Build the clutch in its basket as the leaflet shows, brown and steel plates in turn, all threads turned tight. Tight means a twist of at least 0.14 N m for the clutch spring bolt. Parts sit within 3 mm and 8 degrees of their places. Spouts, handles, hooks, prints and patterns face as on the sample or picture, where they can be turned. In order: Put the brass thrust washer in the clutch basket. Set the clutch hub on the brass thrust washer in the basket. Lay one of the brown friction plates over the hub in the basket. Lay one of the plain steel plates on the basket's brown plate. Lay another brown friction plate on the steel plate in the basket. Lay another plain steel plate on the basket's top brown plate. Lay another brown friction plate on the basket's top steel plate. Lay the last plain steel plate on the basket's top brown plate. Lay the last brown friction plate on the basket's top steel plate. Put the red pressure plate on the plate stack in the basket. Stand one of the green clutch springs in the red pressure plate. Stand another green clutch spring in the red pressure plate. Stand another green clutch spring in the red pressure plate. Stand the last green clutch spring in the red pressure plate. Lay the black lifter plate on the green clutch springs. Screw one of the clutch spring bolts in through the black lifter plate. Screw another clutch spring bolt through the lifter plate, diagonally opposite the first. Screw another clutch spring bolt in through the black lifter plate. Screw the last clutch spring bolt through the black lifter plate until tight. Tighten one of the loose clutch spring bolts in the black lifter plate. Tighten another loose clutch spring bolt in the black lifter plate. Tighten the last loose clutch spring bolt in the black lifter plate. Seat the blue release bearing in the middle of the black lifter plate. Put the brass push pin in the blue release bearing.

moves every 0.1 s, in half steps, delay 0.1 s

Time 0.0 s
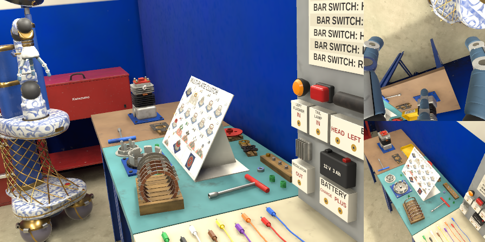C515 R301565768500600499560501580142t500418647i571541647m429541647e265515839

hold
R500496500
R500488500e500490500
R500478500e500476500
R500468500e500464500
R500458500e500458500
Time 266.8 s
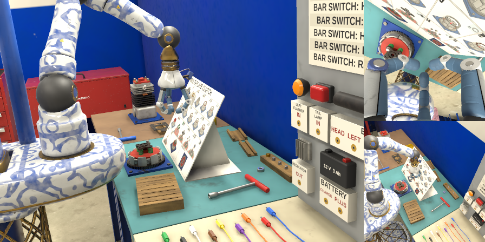C515 R487580582495600500538501407018t500483633i515509633m485508632e419477577

R574434455497396503500
R574434455497396503500e544498472
R576436452497396503500
R577442452496398501500
R580452455496402501500
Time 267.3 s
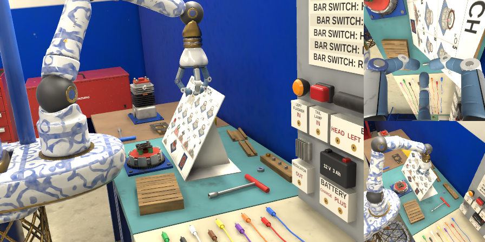C515 R507562569497600493597501475018t500483633i515509633m485508632e432474567

R585466456496408501500
R589484457496418499500
R592500458498426499500
R595516461498430499500
R595530463499434498500e574544490
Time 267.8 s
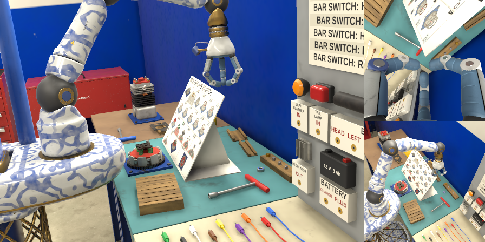C515 R530557558503599490587502549018t500483633i515509633m485508632e447479562

R589544469499438498500
R580556474499440496500
R570570483499438496500
R559582489501438496500
R551594495501438496500
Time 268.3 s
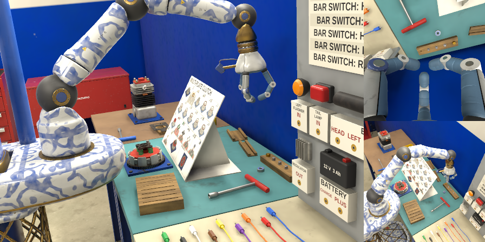C515 R552570551509599492548503588018t500483633i515509633m485508632e465491558

R546602499501438496500
R544606499501438496500
R542606500501440496500
R540604501501440496500
R536598502501444498500e542570481
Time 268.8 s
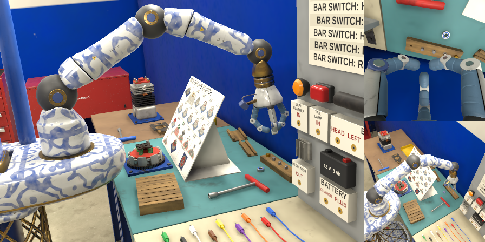C515 R564596550514599499495502600018t500483633i515509633m485508632e478504552

R532588501501454498500
R526576503501464498500
R516554504501474498500
R509532502501484498500
R502516501
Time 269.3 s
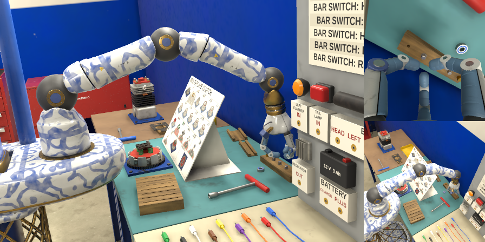C515 R571615550514599504461502592018t500483633i515509633m485508632e487521547

hold
R501500502
hold
hold
R501506502498498501500
R502514501499496502500
